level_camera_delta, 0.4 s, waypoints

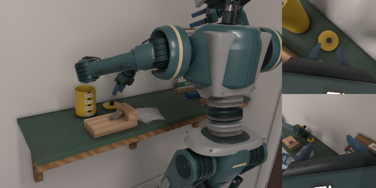R 269 56 1273, -84 40 36, 21 -36 91, 110. L -101 428 1186, -41 89 22, 46 0 89, 52. Base. Camera 524, 2 35 94, 100 -5 0

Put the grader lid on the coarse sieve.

L470565515499500500500 B500500500
